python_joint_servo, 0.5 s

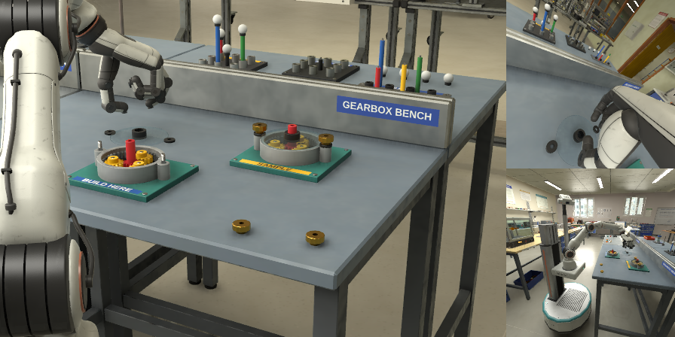R joints -44 36 62 -65 86 58, 672 399 58, 5 -1 -100, 86 -50 5, 20, tips 24 37 155, 24 96 156, 9 62 105, -14 57 94, -30 56 85. Torso joints 328. Base. Camera -458 -687 536, 76 53 -36, 57 -82 0
arm.servo_j([-0.761, 0.628, 1.082, -1.137, 1.509, 1.012])
arm.gripper.move(0.020)
arm.move_thumb(0.024, 0.037, 0.155)
arm.move_index(0.024, 0.096, 0.156)
arm.move_middle(0.009, 0.062, 0.105)
arm.move_ring(-0.014, 0.057, 0.094)
arm.move_little(-0.030, 0.056, 0.085)
torso.move(0.328)
base.move(0.000, 0.000, 0.000)

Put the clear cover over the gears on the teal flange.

arm.servo_j([-0.760, 0.652, 1.161, -1.131, 1.418, 1.121])
arm.move_index(0.024, 0.095, 0.156)
arm.move_ring(-0.014, 0.058, 0.094)
